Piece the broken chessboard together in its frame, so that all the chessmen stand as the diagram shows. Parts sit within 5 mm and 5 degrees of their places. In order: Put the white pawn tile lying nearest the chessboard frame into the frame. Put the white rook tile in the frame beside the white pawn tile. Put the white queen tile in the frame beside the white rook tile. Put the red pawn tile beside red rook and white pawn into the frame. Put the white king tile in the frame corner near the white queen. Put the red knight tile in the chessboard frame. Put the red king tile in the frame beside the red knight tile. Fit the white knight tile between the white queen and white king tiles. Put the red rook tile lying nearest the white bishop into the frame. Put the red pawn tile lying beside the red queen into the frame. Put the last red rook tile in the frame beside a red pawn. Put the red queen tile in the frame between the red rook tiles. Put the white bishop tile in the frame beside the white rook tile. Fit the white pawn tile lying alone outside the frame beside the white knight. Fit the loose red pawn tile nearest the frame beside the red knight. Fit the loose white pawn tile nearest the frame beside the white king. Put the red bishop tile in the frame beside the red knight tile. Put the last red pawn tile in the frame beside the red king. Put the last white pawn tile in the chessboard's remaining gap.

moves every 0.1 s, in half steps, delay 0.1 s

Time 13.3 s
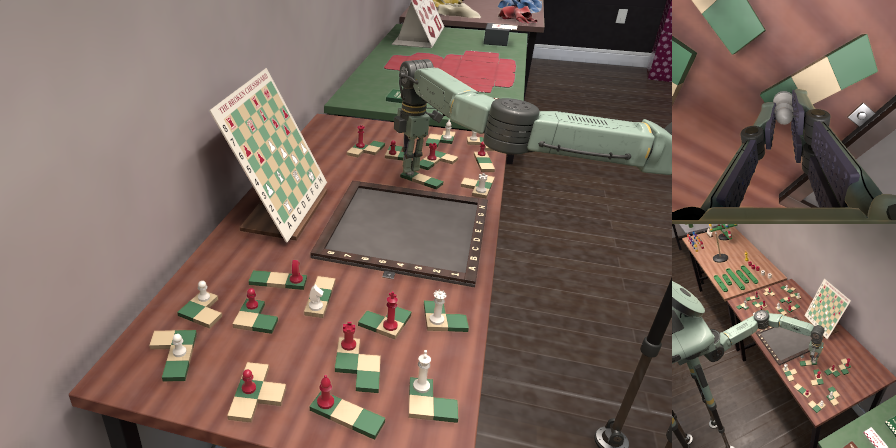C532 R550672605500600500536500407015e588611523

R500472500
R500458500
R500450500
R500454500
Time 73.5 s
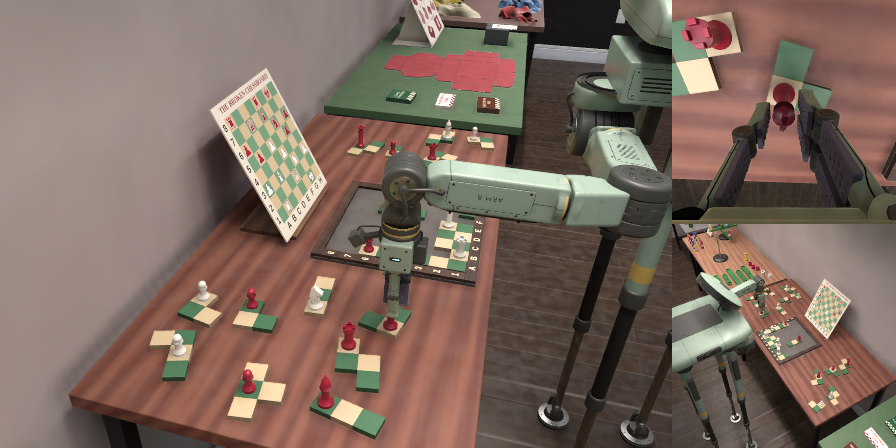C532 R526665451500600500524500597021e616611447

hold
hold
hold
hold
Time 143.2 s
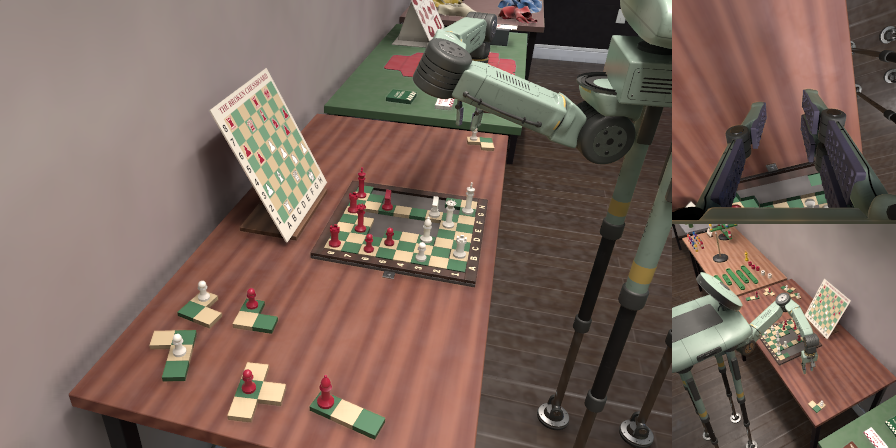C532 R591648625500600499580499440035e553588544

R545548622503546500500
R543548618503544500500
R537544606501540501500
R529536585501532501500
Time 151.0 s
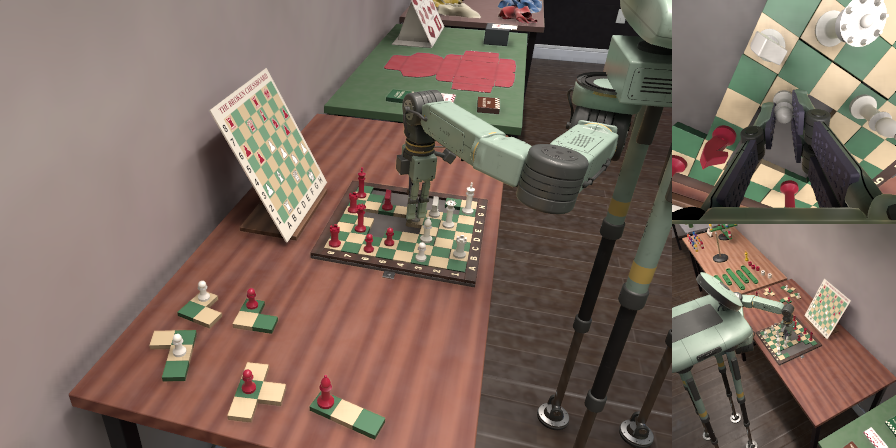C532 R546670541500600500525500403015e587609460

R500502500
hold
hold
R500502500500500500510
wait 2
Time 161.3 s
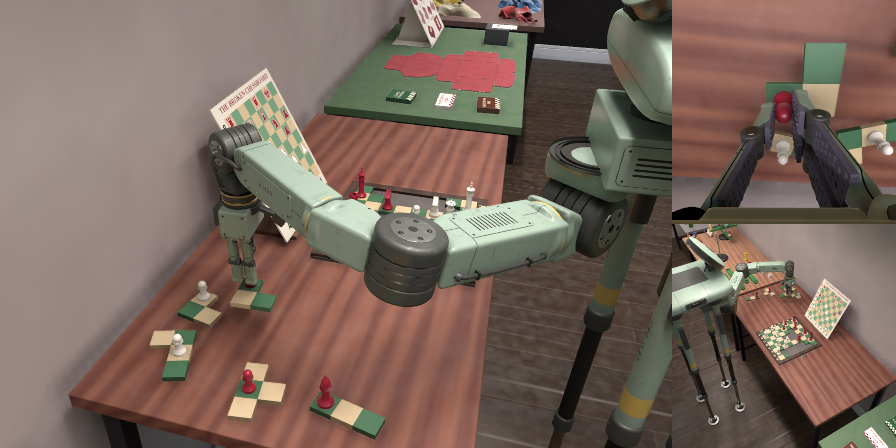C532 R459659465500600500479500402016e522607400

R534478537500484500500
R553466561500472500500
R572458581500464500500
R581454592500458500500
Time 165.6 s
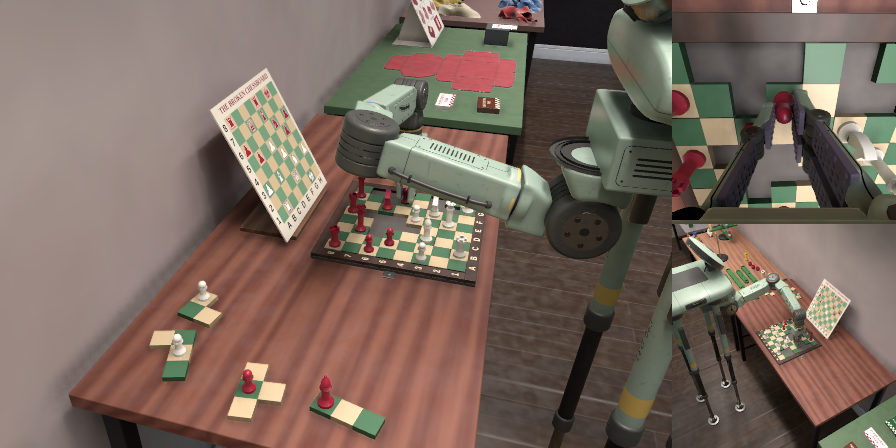C532 R543670561503600500596497472016e513600476

R500500500500500500509
hold
hold
R500498500
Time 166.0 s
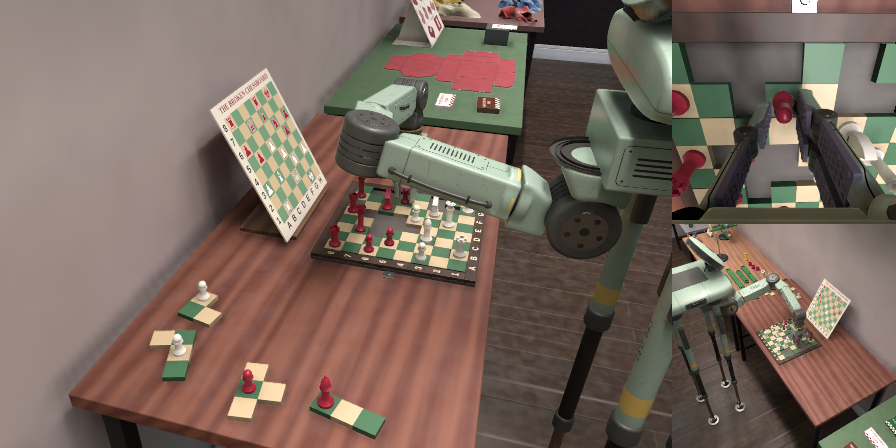C532 R543670561503600500596497472025e513600476

R500490500
R500476500
R500452500
R496434496500498500500
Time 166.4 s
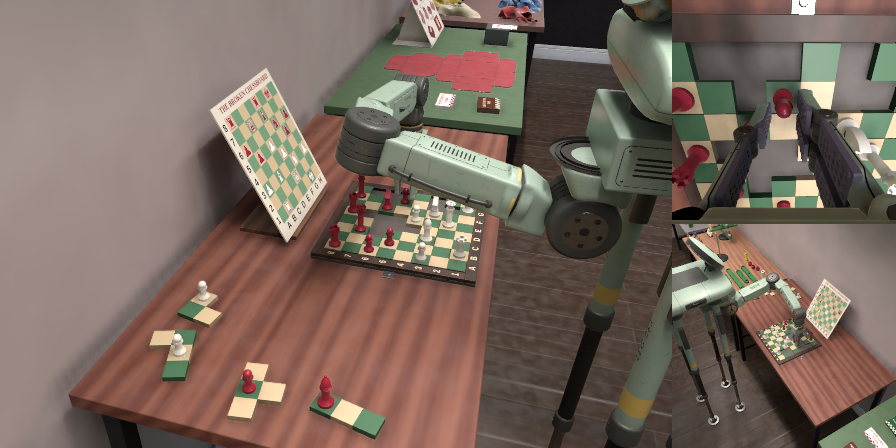C532 R543664561503600500596497472025e513598475

R483428486500492500500
R465438470500482500510
R440460449500468500500
R420480433499458501500
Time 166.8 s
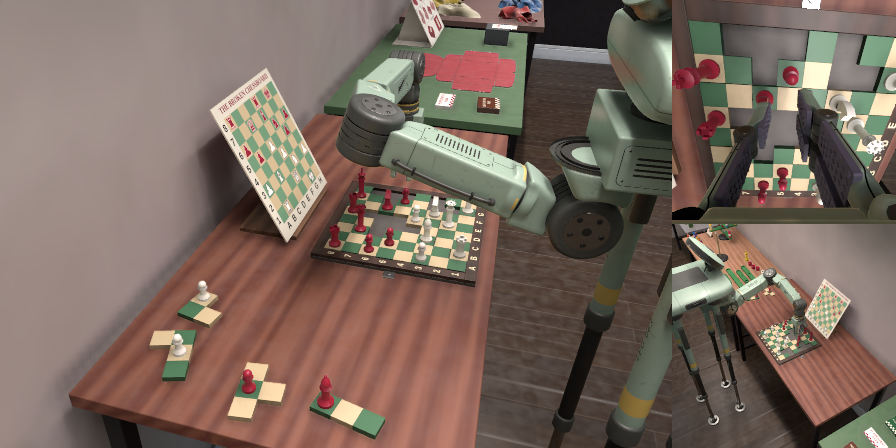C532 R535652555503600501599498485030e513591466

R408494422499452501500
R406500419500452500500
R404500418500450500500
R404500418497450500500
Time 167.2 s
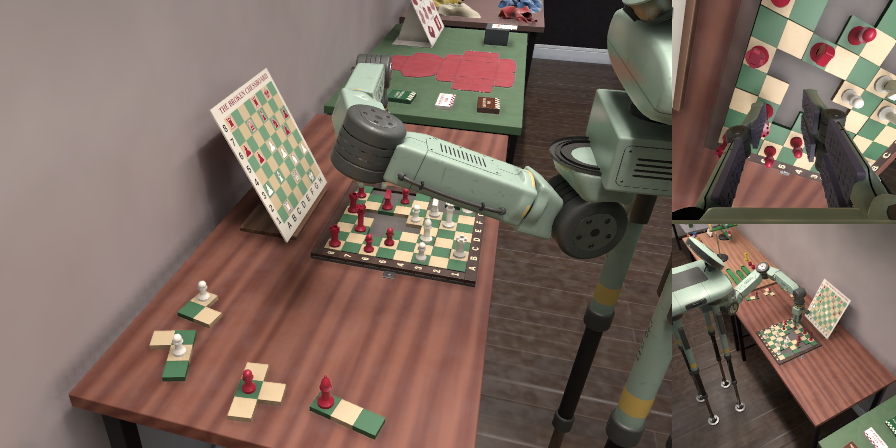C532 R515651537502600502598497521035e512589446

R403500417497450500500
R403500417499450501500
R403500417499450501500
R404500418499450501500
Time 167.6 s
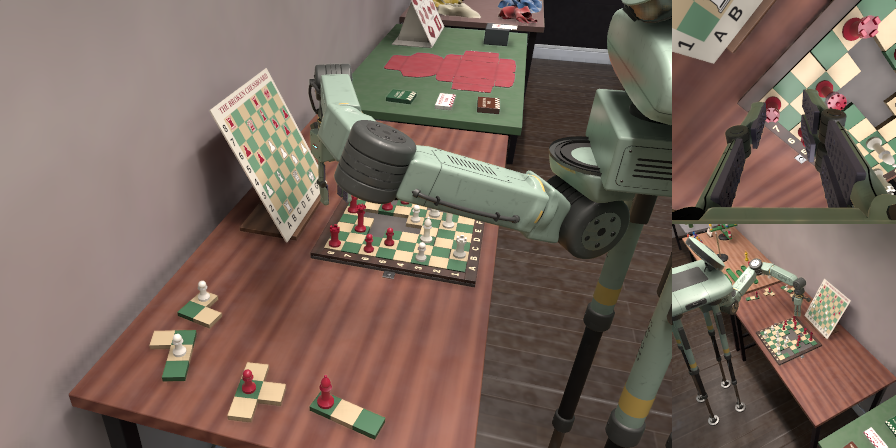C532 R494651519502600502583498556035e514588430

R403502419499450501500
R403502419499450501500
R404502418499450501500
R404508418499450501500
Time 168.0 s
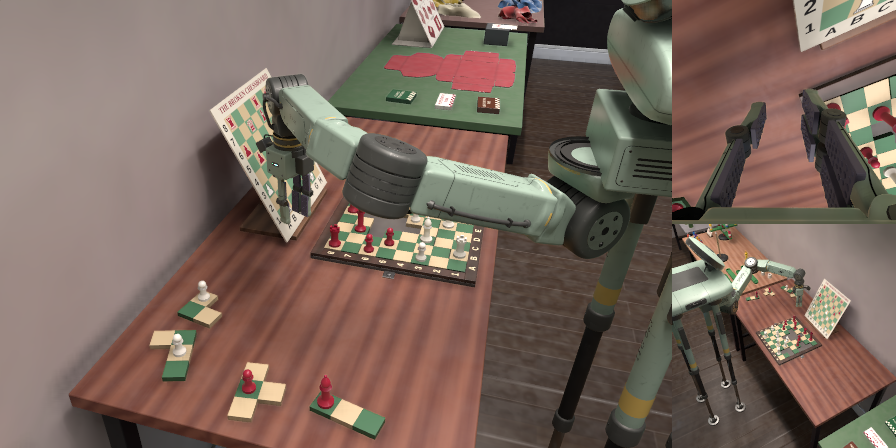C532 R473651501501600501556498583035e516589421

R403518417499450501500
R406528419499452501500
R404534418499450501500
R407536421499452501500
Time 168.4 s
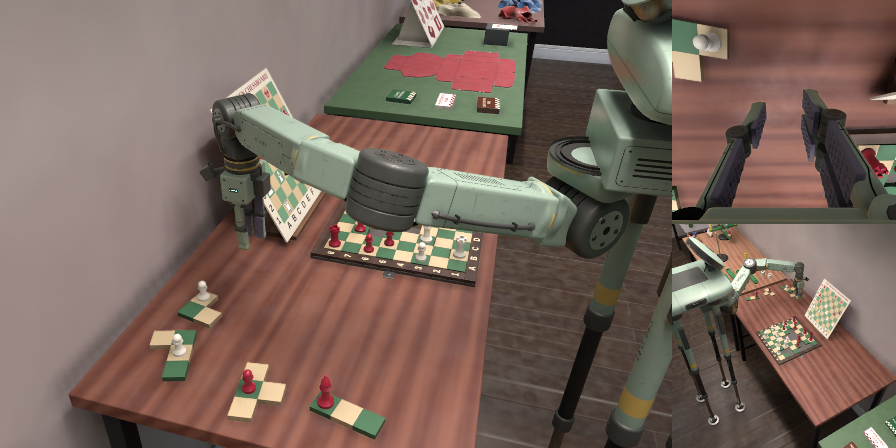C532 R452656483501600501521499598035e516593419

R420534433499460501500
R435528447499466501500
R461516469499480501500
R481508485499492501500
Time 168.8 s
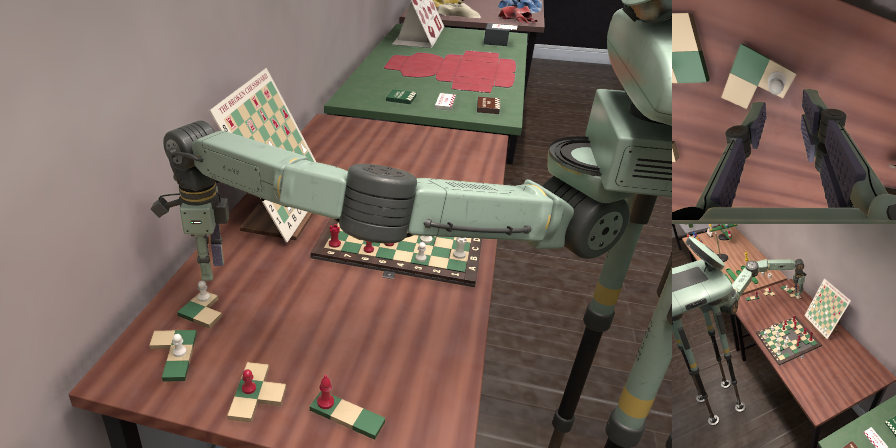C532 R438662471501600501496499600035e514598421

hold
hold
R500500503
hold
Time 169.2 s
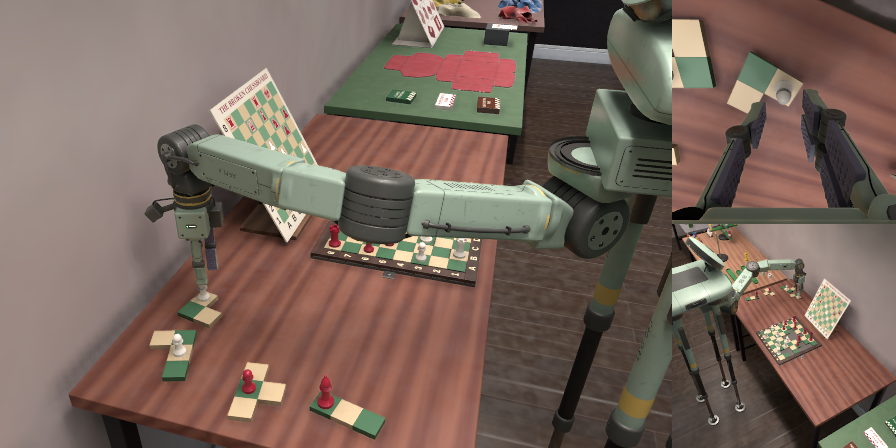C532 R438662471500600500496500600035e513598421

R499504501
R500514500
R500526500
R500534500
R500536500500500500492
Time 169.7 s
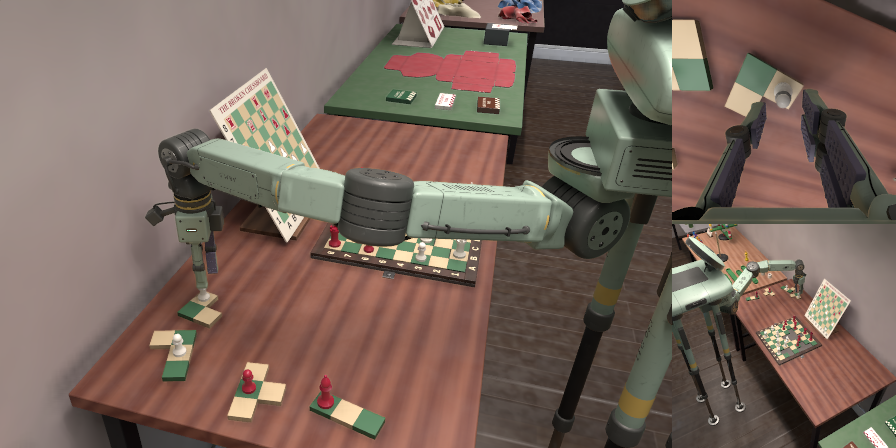C532 R437666471500600500496500600035e513601421

R500530500
R499518499
R500508500
hold
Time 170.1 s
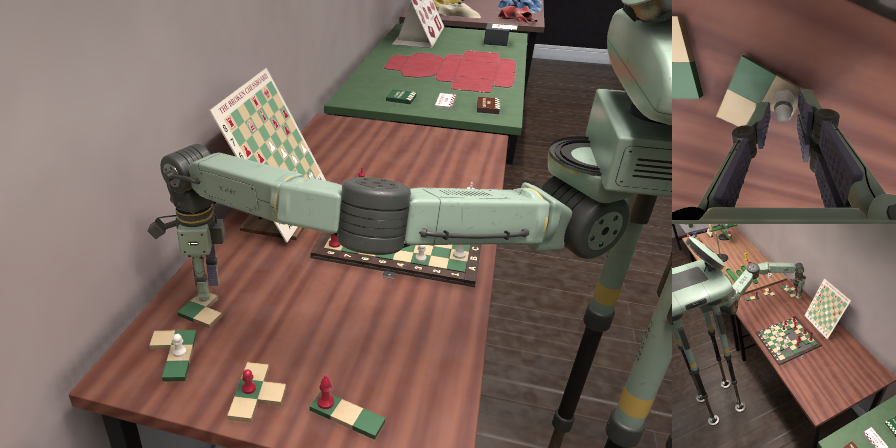C532 R437672470500600500496500600027e513603421

hold
R500500500500500500473
hold
hold
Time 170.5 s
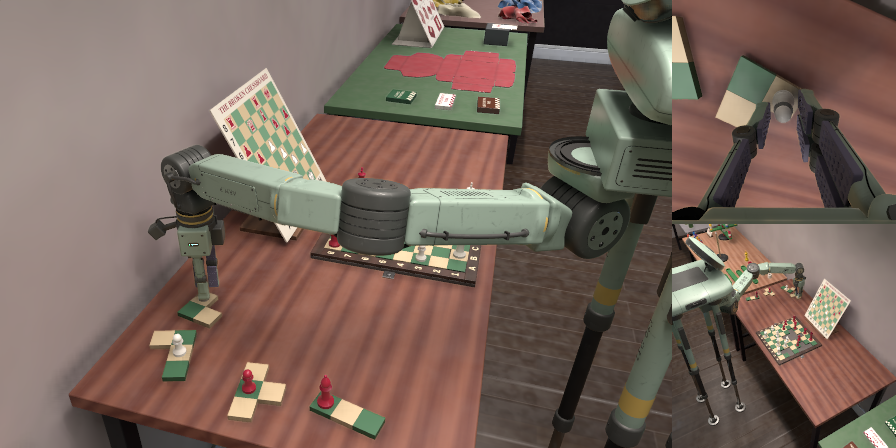C532 R437672471500600500496500600021e513603421

hold
hold
hold
hold
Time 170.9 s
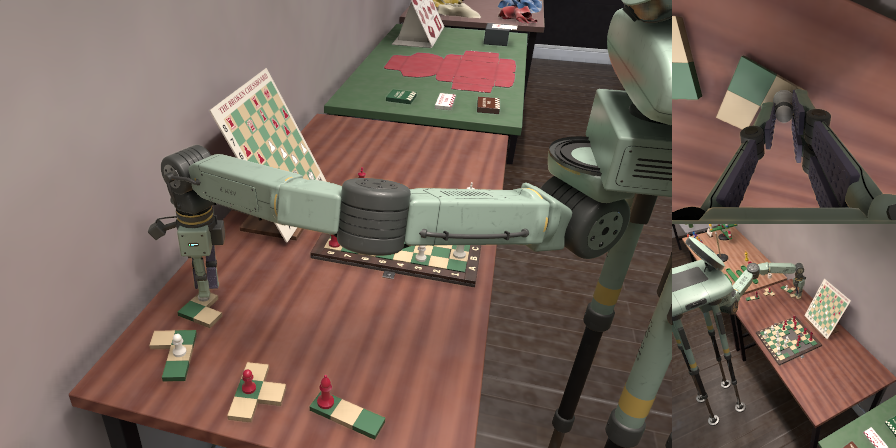C532 R437672471500600500496500600015e513603421

hold
R500496500
R500484500
R500468500
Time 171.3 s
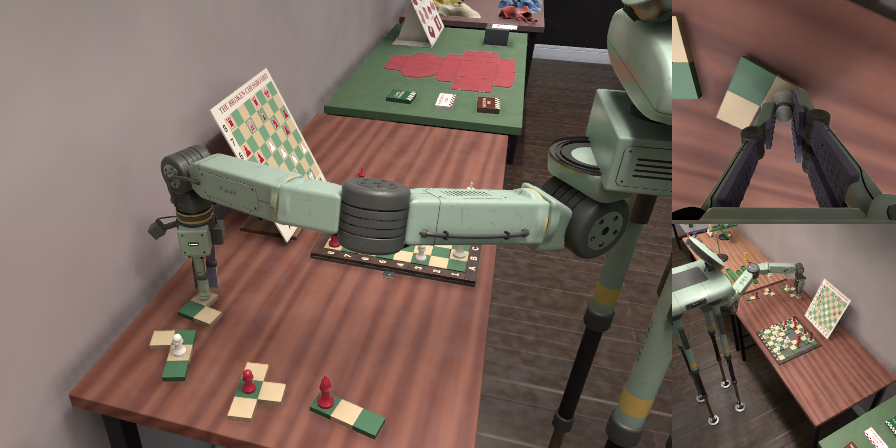C532 R437671471500600500496500600015e513602421

R500452500
R500448500
R500460500
R500474500
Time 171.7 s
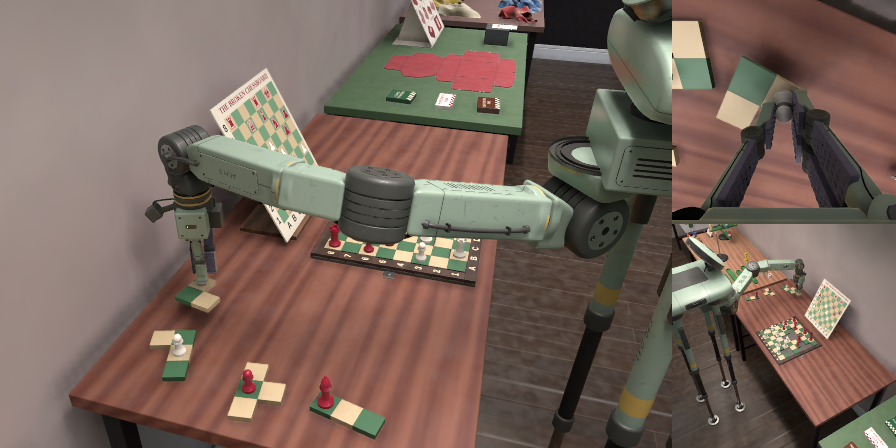C532 R438661471500600500496500600015e513598422

hold
R500496500
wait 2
R506498505
R516492512
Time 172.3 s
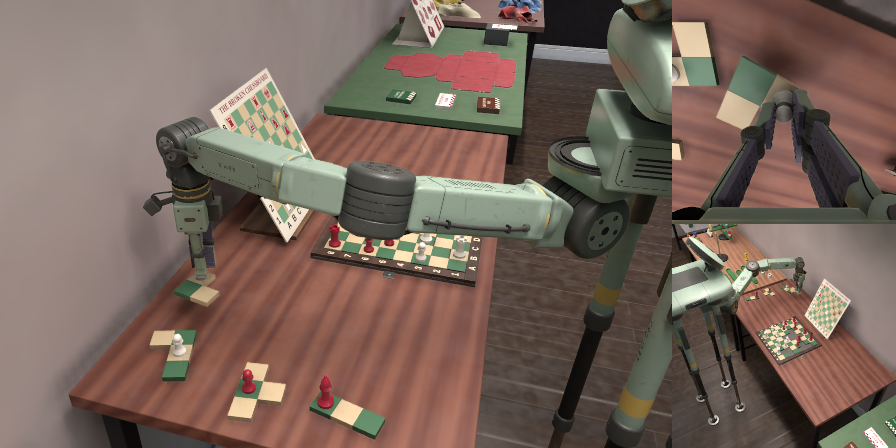C532 R438659471500600500496500600015e514597422

R539482529500498500500
R562470545500496500500
R583460561
R596456571501496499500
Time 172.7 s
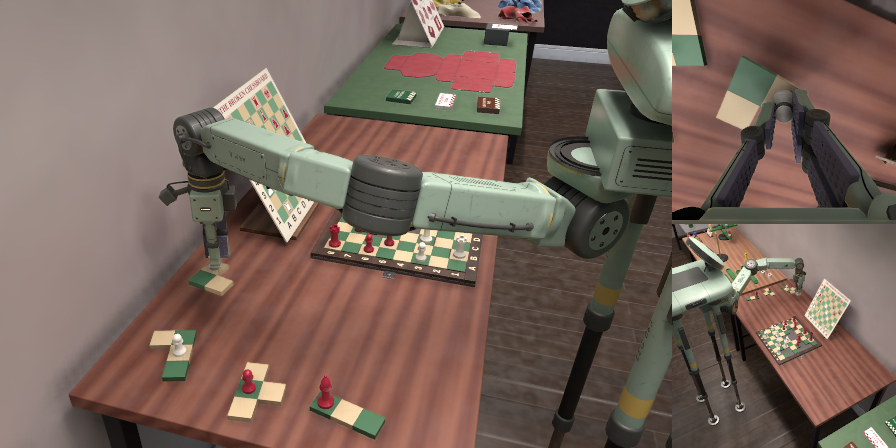C532 R448654478499600500494500600015e517590419

R600456575500496497500e510480495
R601456576500496497500e503490503
R600466575500496497500e495504509
R601476576501494499500e492506514
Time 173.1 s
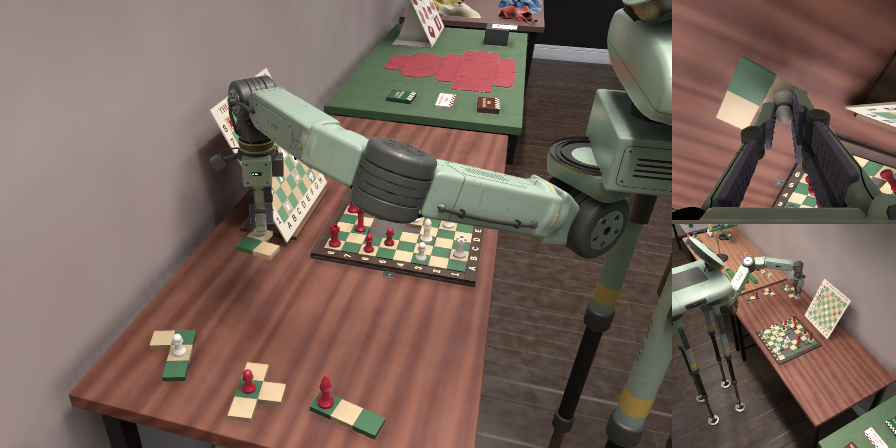C532 R466646492499600500492500600015e518587418

R603486578e494496524
R603494575499496499500e494486536
R600498575500496497500e484508540
R601500576501496499500e480516547
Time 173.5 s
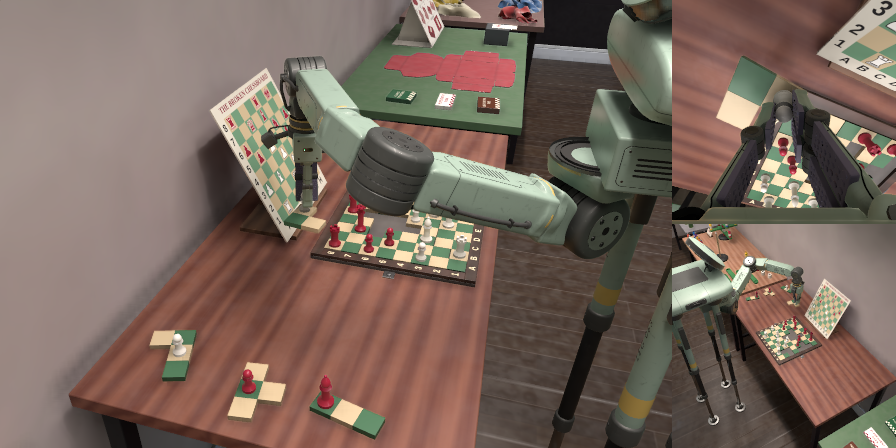C532 R491643511499600500488500599015e516587425

R600500575501496499500e485504554
R600500575500496500500
R600500575500496500500e491496571
R598500573501496499500e487516578
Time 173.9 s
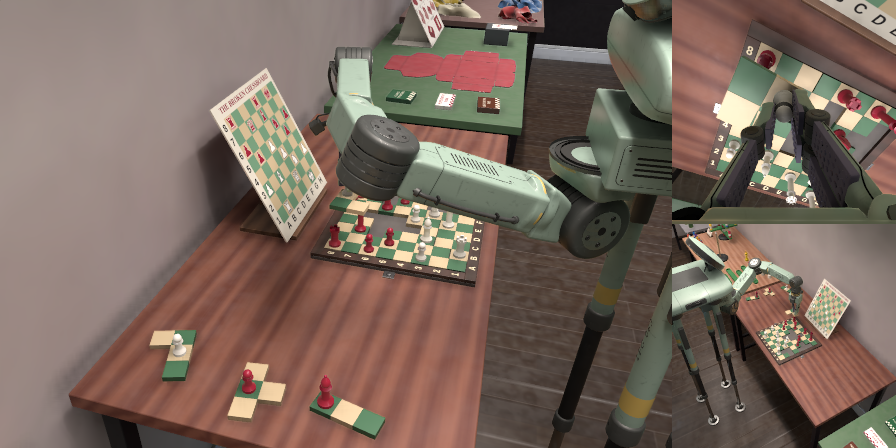C532 R513643527499600500485500599015e513586439

R600500575501496499500e491512585
R603500575501496499500e501496589
R598500573500496500500e511486593
R598500573500496500500e514494596
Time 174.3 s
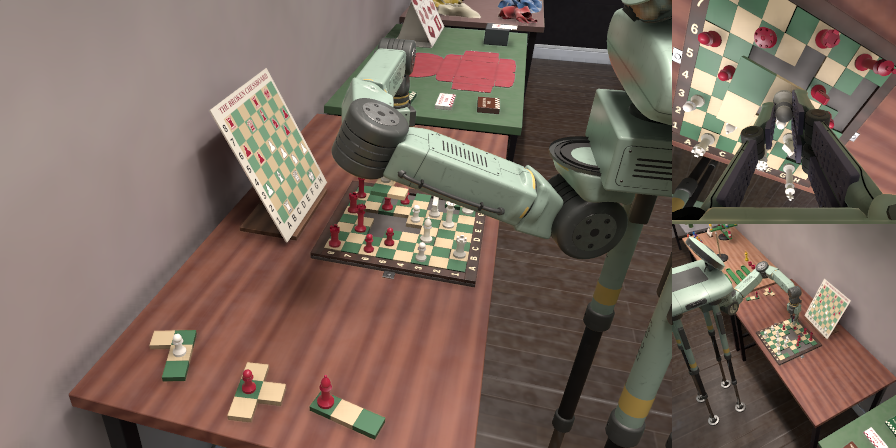C532 R532643541500600500483500598015e513587453

R600500575501494499500e515518604
R598502573e519520600
R585516564501496499500e527510591
R575530554e526510577
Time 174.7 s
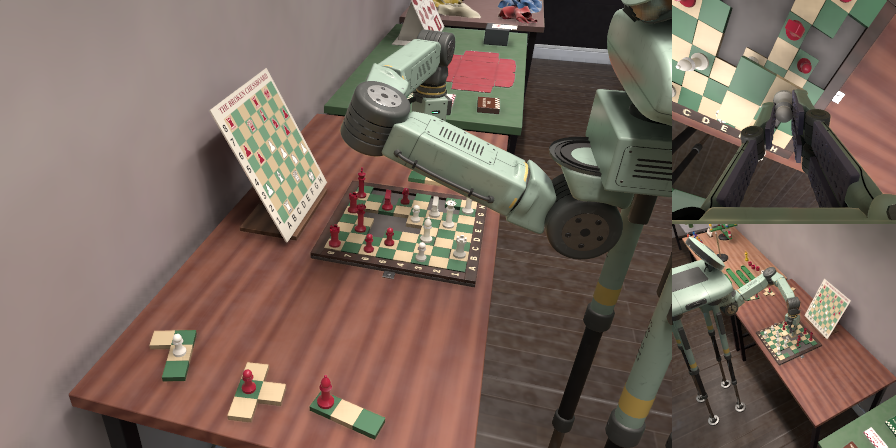C532 R556643559500600500479500598015e518588480

R546554535
R520574516
R506580505
R501570501
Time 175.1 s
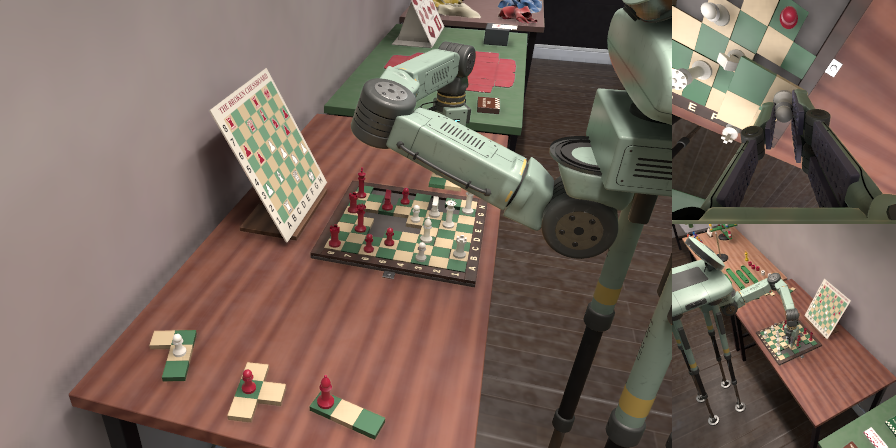C532 R565656566500600500478500598015e519594488

R500546500500498500500
R499524499
hold
hold
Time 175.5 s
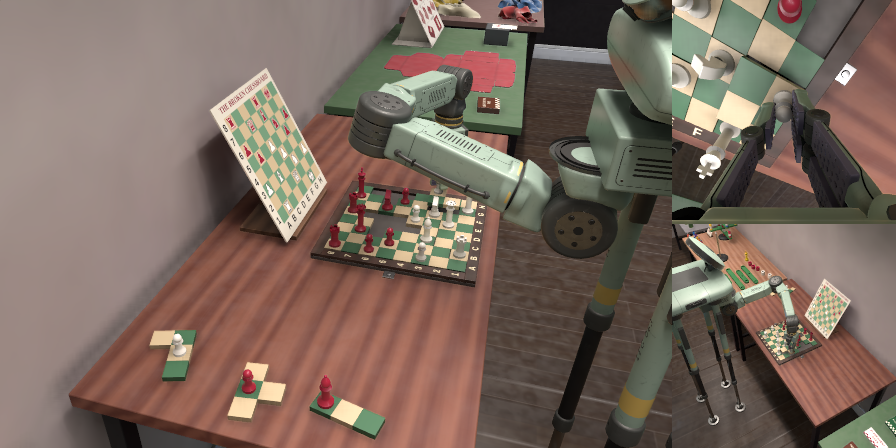C532 R565665566500600500477500597015e519597488

hold
R500500500
hold
R501506501500502500500
R503512500
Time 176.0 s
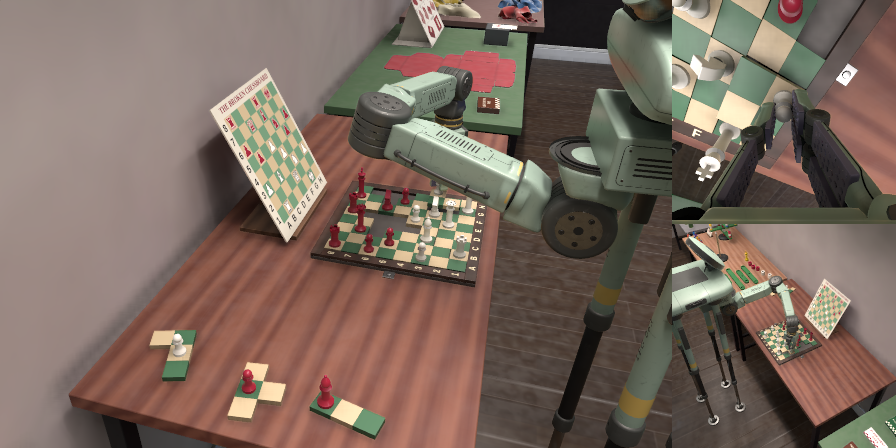C532 R565665566500600500478500597015e519597489

R501518501
R500520500
R501516499
R501512499
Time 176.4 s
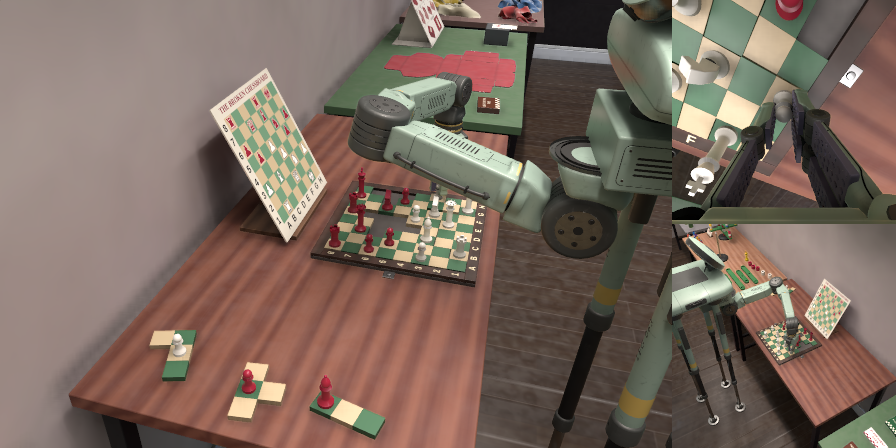C532 R565669566500600500478500598015e518599489

hold
hold
R500500500500500500510
hold
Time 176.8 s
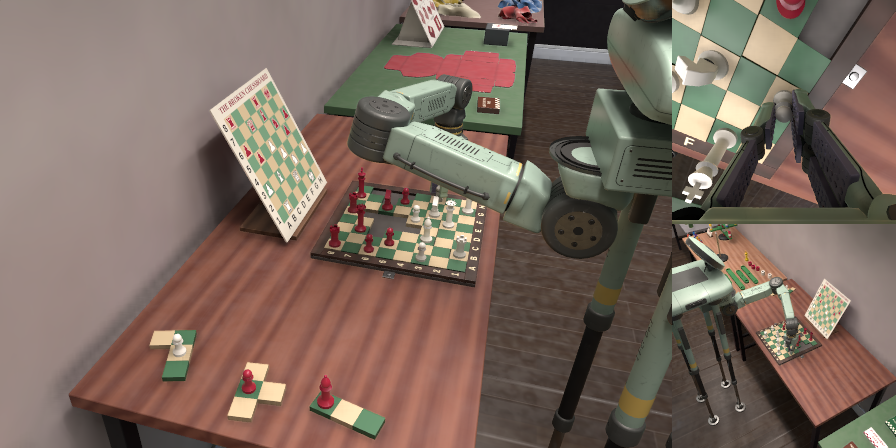C532 R565670566500600500478500598015e518599489

hold
hold
hold
R500492500
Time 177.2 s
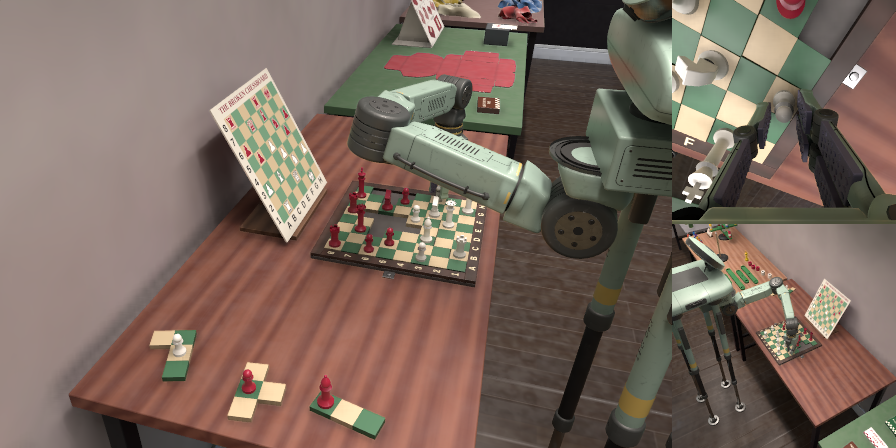C532 R565670566500600500478500598025e518599489

R500482500
R499458499
R497438494500500500511
R489432476500502500500
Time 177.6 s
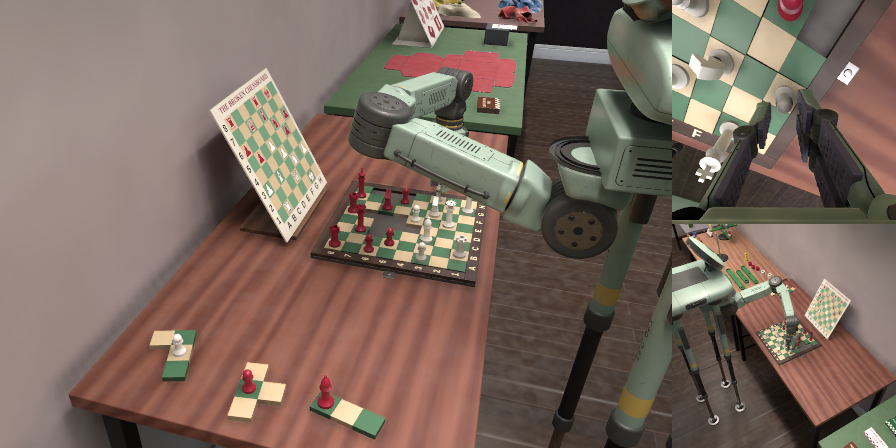C532 R565662565500600500478500598026e519595488

R482442452500504500500e484478450
R466464422500506500500
R456484398499508499500
R450496384497510500500
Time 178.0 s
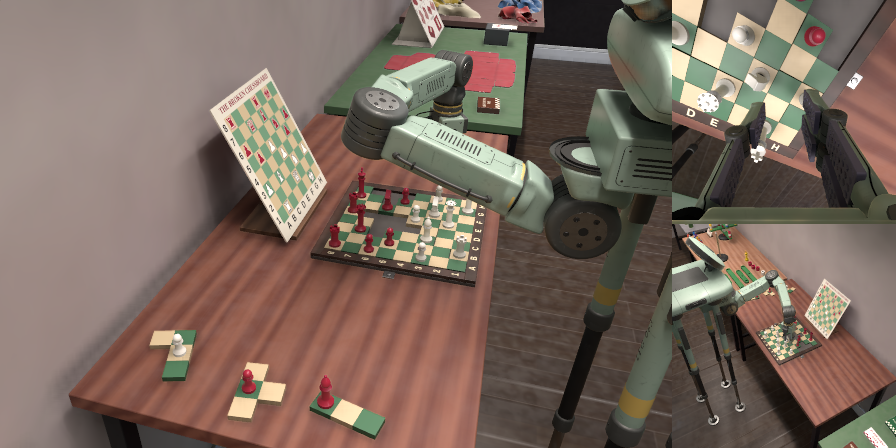C532 R559653550500600501482499598036e514592471

R450500381499510501500
R447502379500510500500e483518360
R448502380499510499500e493528362
R448502380497510500500
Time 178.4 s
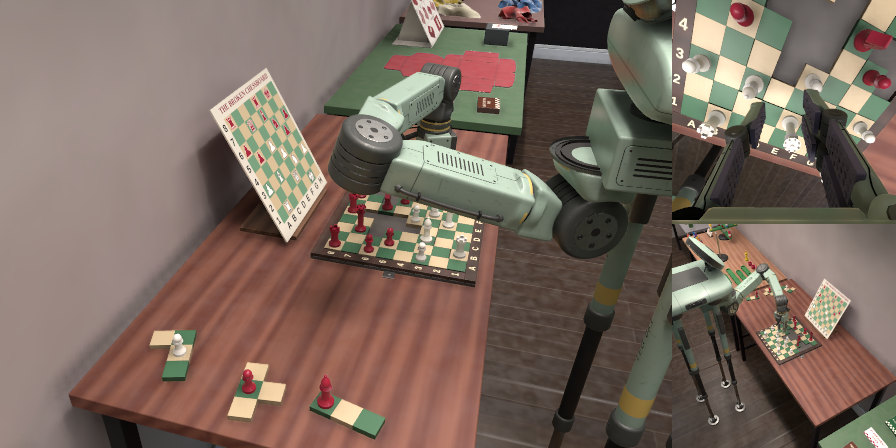C532 R549653528500600501489499599036e510593449

R448502377497510500500
R447502376497510500500
R447502376497510500500e547538357
R447502379499510499500e560544364
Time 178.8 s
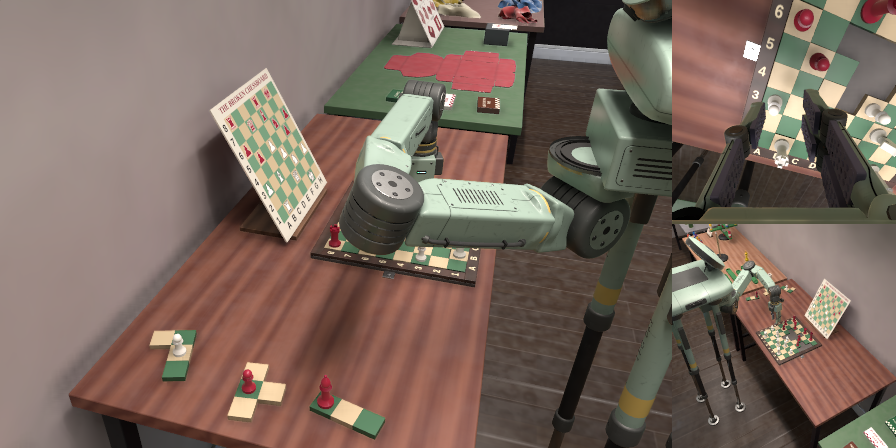C532 R537653498500600501497499600036e517601410

R448500377499512499500e575536368
R448500380497510500500e591504380
R450502381499510501500e599504395
R448502380499510501500e607498403
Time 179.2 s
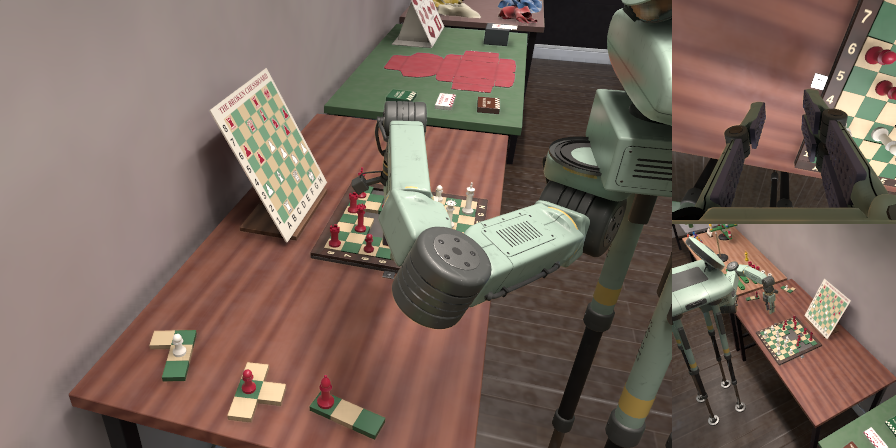C532 R526653472500600501505499600036e537606383

R448502380497510500500e606496416
R447504379497510500500e597508435
R448508380499510501500e595498449
R450510381499510501500e587494461
